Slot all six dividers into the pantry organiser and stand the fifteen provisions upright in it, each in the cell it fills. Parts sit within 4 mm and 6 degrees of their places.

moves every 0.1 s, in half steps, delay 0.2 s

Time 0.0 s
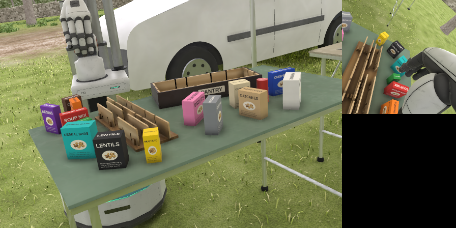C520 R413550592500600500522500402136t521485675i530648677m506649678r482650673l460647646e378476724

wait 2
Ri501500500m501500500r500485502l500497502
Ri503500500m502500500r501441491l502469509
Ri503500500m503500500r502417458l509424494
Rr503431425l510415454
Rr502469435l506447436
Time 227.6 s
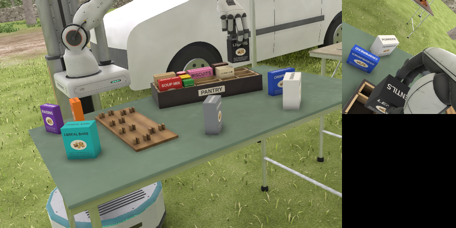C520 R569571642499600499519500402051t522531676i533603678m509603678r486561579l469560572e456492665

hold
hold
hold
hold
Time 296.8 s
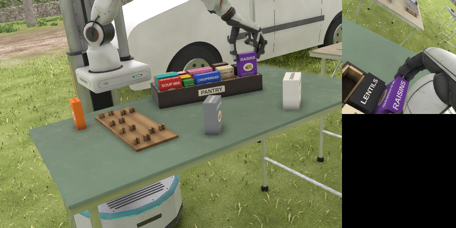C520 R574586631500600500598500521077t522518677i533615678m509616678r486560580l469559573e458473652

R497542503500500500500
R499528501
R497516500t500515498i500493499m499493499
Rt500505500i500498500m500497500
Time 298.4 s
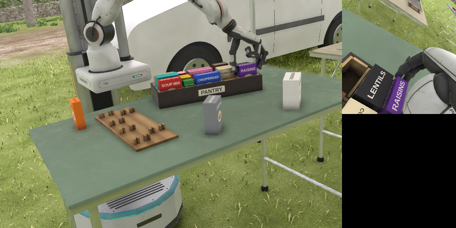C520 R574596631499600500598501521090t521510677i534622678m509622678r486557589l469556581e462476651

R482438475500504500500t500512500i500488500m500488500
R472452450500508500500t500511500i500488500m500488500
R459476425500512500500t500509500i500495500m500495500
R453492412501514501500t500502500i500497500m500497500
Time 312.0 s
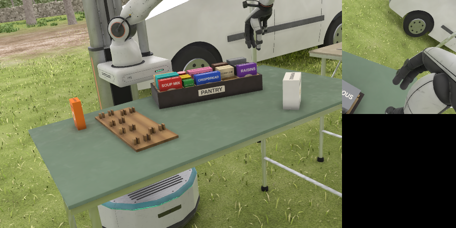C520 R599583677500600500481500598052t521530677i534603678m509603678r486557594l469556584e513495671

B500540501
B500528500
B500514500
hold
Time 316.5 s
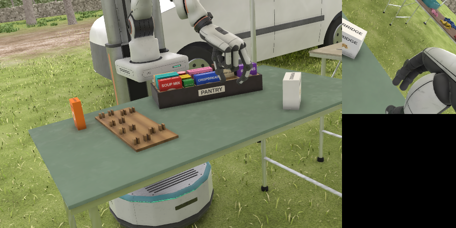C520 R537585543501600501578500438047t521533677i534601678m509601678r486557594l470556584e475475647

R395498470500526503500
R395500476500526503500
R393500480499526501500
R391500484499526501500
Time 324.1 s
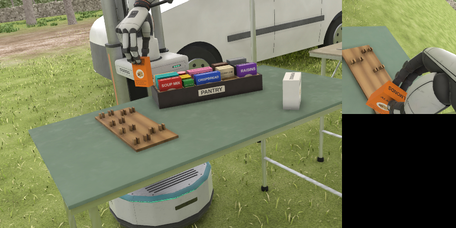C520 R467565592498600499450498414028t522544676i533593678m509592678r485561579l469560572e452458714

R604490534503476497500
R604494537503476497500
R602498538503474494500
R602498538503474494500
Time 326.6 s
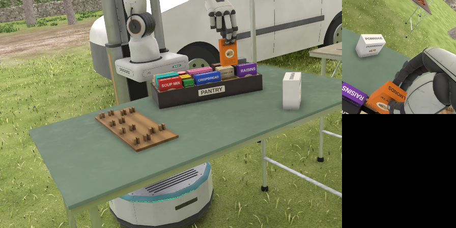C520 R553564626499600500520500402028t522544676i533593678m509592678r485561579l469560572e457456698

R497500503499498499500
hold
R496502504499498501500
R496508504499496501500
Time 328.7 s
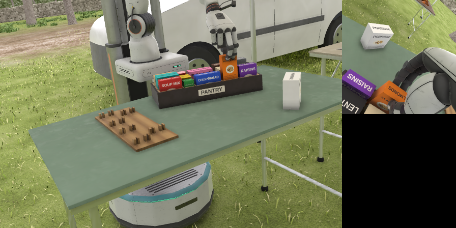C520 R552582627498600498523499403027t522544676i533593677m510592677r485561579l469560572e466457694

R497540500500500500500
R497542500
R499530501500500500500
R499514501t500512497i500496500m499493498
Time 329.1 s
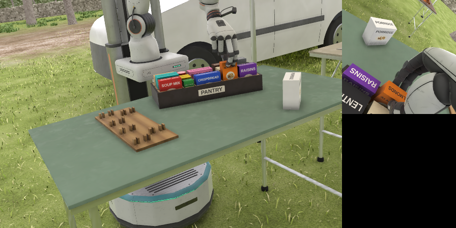C520 R552591627498600499523499403027t522544676i533593677m510592677r485561579l469560572e472458692

R497504500t500504499i500499500m500497499
Rt500499500i500500499m501500500
Rt500498500i500501499m500501499
Rt500498500i500502499m500501499
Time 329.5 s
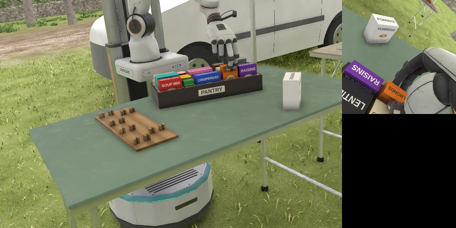C520 R552593627498600499523499403029t522543676i533594678m510594678r485561579l469560572e473458691

Rt500497500i500502500m500502499
R499500501t500495500i500503500m500503500
R500490500t500485501i500509501m500509501r500500504l500500503
R503476494500502500500t500477501i500515501m499513501r500499506l501497507
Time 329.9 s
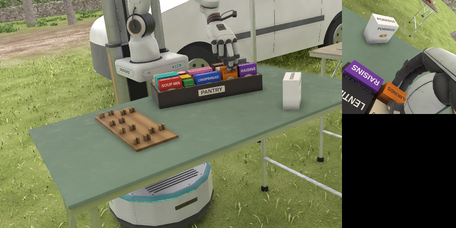C520 R552593627498600499523499403033t522542675i533597677m510596677r485561579l469560572e473458691

R516460479500506500500t500478501i500518501m499516501r500498505l502495506
R531456463500512500500t500483500i500518500m500517500r500497508l501497506
R548466443500518500500t500485500i500517500m500517500l500501504
R558484431500522500500t500485500i500517500m500517500r500499506l500501504
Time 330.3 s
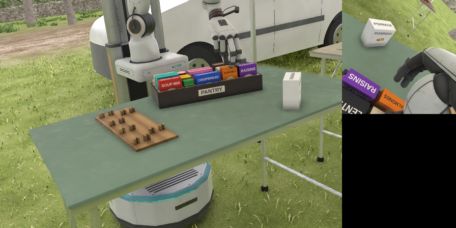C520 R556586623498600499518499402078t521516676i533617678m509615678r486559587l470555580e473458691

R564496425499524499500t500483500i500514500m500517500
R564500425499524499500t500485500i500513500m500515500r500500502
R564502425499524499500l501499501
R564502425497524497500i500503500
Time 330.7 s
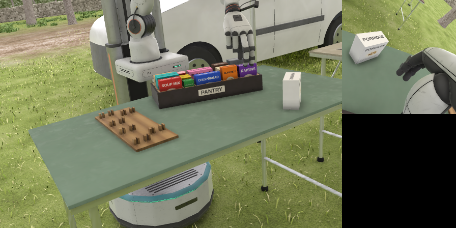C520 R570584607498600500500500400120t521496676i534638678m509637678r486558593l469556584e490464681

R566504424497524497500
R564504425497524497500i500499500
R561502428497522497500
R557502432497520497500
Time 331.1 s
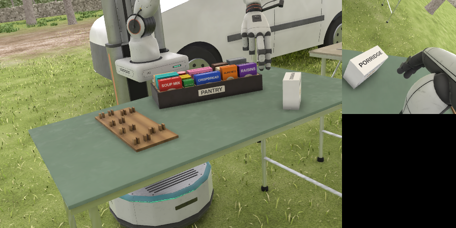C520 R585585590498600501481500402128t521492676i533641678m509641678r486558593l470556584e507476670

R554502438497520497500
R548504443499518499500
R541506453499514499500
R532510461497512497500
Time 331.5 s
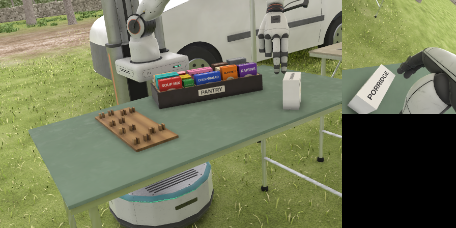C520 R598586576499600501466501406128t521492676i533641678m509641678r486558593l470556584e520493661

R520512475
R507512487499502499500
R502504496
hold
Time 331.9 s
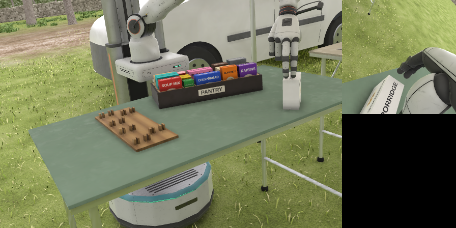C520 R603589570499600501460500408128t521492676i533641678m509641678r486558593l470556584e525505657

R499498501499500499500
hold
hold
R496504501
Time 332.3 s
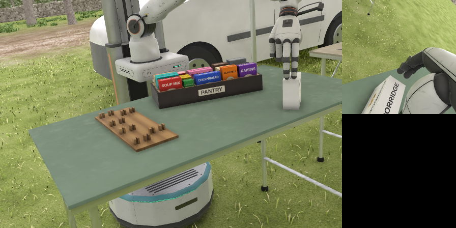C520 R603590570499600500460500408128t521492676i533641678m509641678r486558593l470556584e526505657

R496512501t500504501i500498500m500498500
R497524500t500503501i500499500m500500499
R499530501500500497500t500509502i500497501m500497500r500500498l501500498
R497526503t500501500i500498500r500500501l501500500
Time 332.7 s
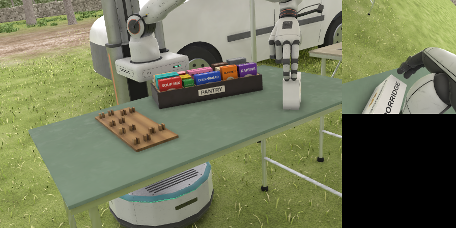C520 R603593570499600500460500408124t521494677i533639678m509640678r486558593l470556584e526506656

R496514501t500504500m500497500r500500499l500500499
R497504500t500509501i500495501m500494500r500501496l500501497
Rt500497500i500501500m500499500r500500501l500500501
Rt500502500i500498500m500497500r500499500l501500500
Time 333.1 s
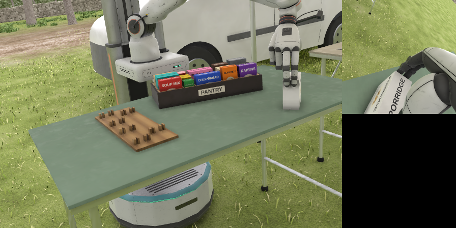C520 R603597570501600500461500408115t522500678i533636679m509636678r486558591l469556583e526506656

Rt500508500i500496500m500496500r500500497l501500498
Rt500517501i500492501m500492500r500500496
Ri500493501m500493500r500500496l501501496
Rt500514500i500492500m500491499r500501496l501501497
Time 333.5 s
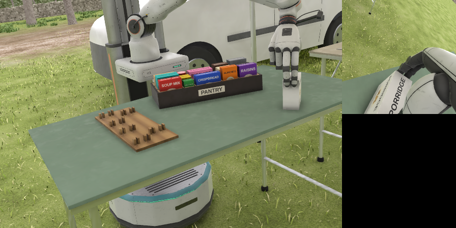C520 R603597570501600500461500408109t521503678i533633679m509633678r486557589l470556580e526506656

R496490501500502500500t501514500r500501496l501501497
R494480503r500501496l500501497
R484460512500504500500t501517500i499492500m500491500r500501496l500501497
R470444526500510500500r500501496l500501497
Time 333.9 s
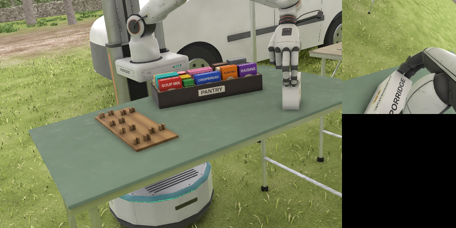C520 R603596570500600500460500409107t522503678i534632678m509632678r486558585l470558577e526506656

R449438543500518500500
R432440553500522500500i500491501r499502498l500501498
R424442559501524501500
R423442562501526501500
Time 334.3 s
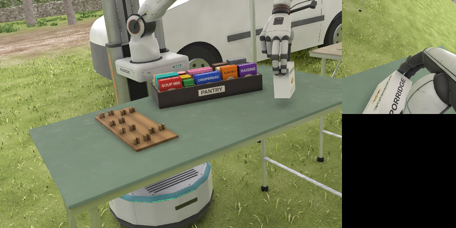C520 R593584579501600499449500414107t522504677i533631678m509631678r486559581l469559573e519492662

R423444562503526503500r500501499
R423444562503526503500
R422444563503528503500
R422446563503528503500
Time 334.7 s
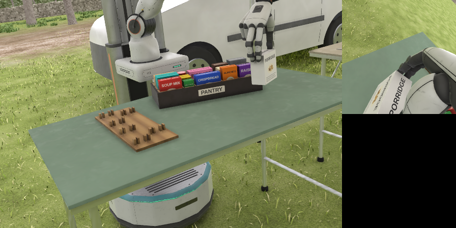C520 R577573592502600499433501425107t522503677i534631678m509631678r486561580l469559573e508477670

R422448563503526503500
R422452563503526503500
R419466566503528503500
R416480569503530503500
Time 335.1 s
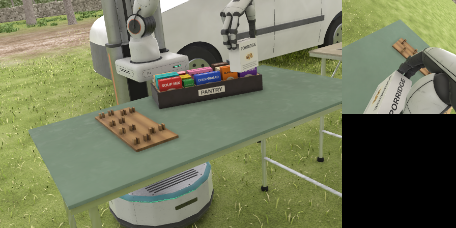C520 R560562606502600499420501440107t522503677i534631678m509631678r486561580l469559572e496467678

R415490570503530503500
R415496570503530503500
R412498570503530503500
R413500569503530503500
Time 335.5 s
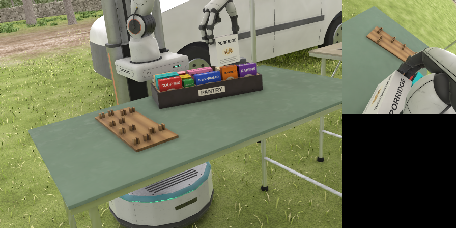C520 R542560621502600499409501459107t522503677i534631678m509631678r486561580l469559572e483461685

R428512558503526503500
R442524547504520504500
R467528526503512503500
R486526511
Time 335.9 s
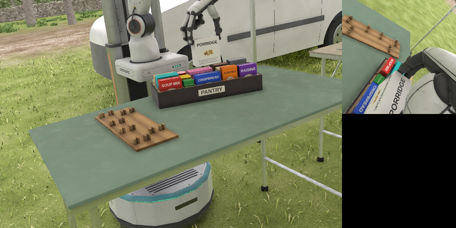C520 R527563634501600499403501477107t522503677i534631678m509631678r486561580l469559572e473458691

R494516503
hold
hold
R497496500501500501500
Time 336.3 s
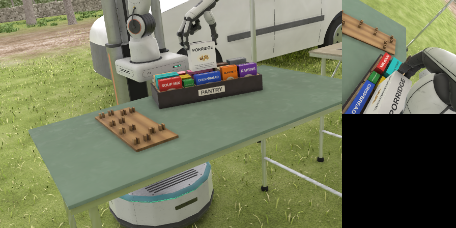C520 R525567635501600500402501479107t522503677i534631678m509631678r486561580l469559572e473458690

hold
hold
R499500501
R500502500
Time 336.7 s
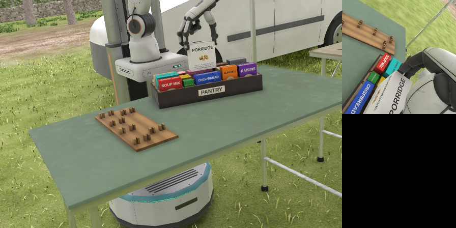C520 R525567635500600500402500480107t522503677i534631678m509631678r486561580l469559572e474458690

R500510500503500500500
R500520500
R499532499
R499540499
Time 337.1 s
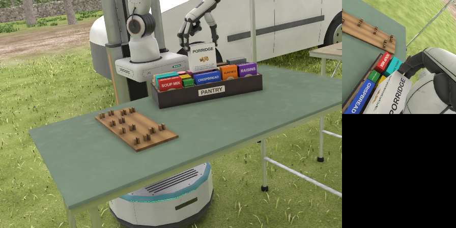C520 R525570635500600502402500479107t522503677i534631678m509631678r486561580l469559572e475458689

R497538500
R497530500
R499520501
R499514501
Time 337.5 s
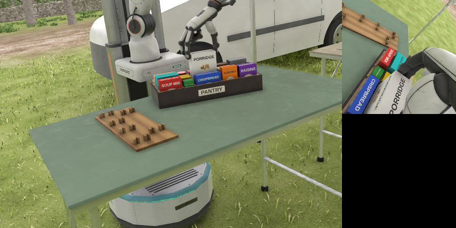C520 R525578635499600502402500480107t522503677i534631678m509631678r486561580l469559572e479460687

R497508500
R497502500
R497498500
hold
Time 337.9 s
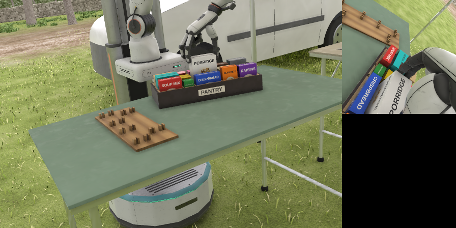C520 R525581635500600502402500480107t522503677i534631678m509631678r486561580l469559572e481460686

hold
R499502501
R499508501
R497520500
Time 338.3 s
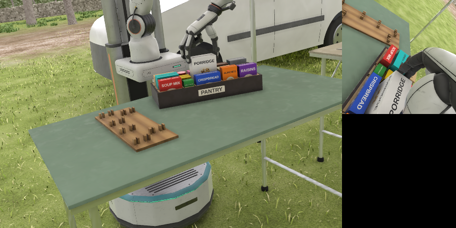C520 R525582635500600502402500480107t522503677i534631678m509631678r486561580l469559572e481460686

R497532500
R497540500
R497540500
R499526501
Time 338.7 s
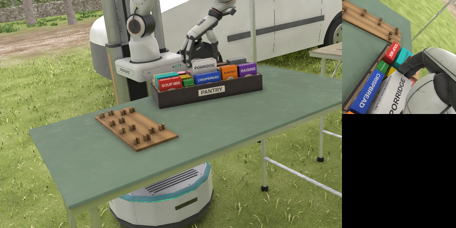C520 R525589635499600502402500480107t522503677i534631678m509631678r486561580l469559572e485462684

R499514501t501513501i499494501m500493500
Rt500504500i500498500m500498500
Rt500499500i500501500m500501500
Rt500499500i500501500m500501500
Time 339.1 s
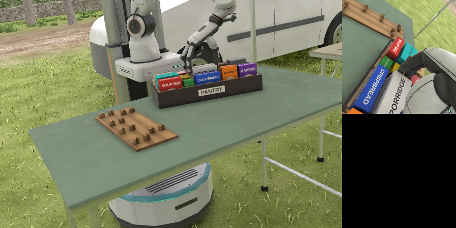C520 R525593635500600502402501480107t522503677i534632678m509632678r486561580l469559572e487462683

Rt500498500i500502500m500502500
Rt500498500i500502500m500502500
Rt500497500i500503500m500503500
Ri500502500
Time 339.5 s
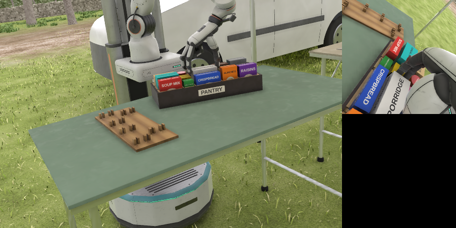C520 R525593635500600502402501480113t522500677i534635678m509634678r486561580l469559572e487462683

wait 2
R497498500t500499500
R497486500
R500468503t500498500i500501500m500502500r500499502l500499502
R509448516i500502500r500498506l500500504
R518438533t500498500r500498505l500498504
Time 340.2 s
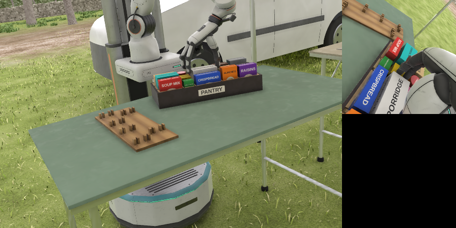C520 R525591635500600502402500479117t522498677i534636678m510636678r486561580l469559572e485462684

R530444555r500498509l501497508
R541452572
R547456582500500500500r500499506l500501504
R547460585r500500503l501500503
